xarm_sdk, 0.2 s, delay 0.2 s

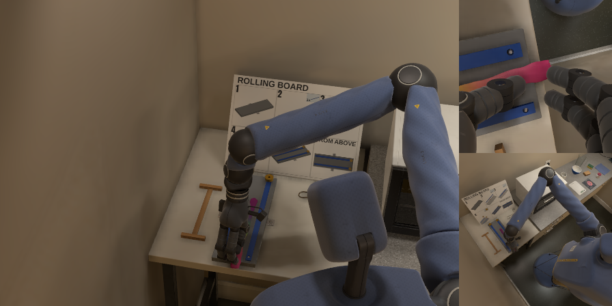R 583 156 46, -18 7 -98, -82 54 19, 21, tips 0 -22 177, 15 21 178, -15 21 179. Base. Camera -790 327 1527, 77 -9 -63, -12 -99 0
arm.set_servo_cartesian([583.2, 156.3, 46.5, 169.0, -2.4, -123.1])
arm.set_gripper_position(118)
arm.move_thumb(0.0, -22.2, 176.6)
arm.move_index(15.2, 21.4, 178.1)
arm.move_middle(-15.2, 21.4, 178.6)
base.move(0.0, 0.0, 0.0)

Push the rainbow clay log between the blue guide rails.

arm.set_servo_cartesian([586.0, 155.2, 45.9, 168.6, -2.7, -123.0])
arm.set_gripper_position(123)
arm.move_thumb(0.0, -23.1, 176.9)
arm.move_index(15.2, 22.0, 178.3)
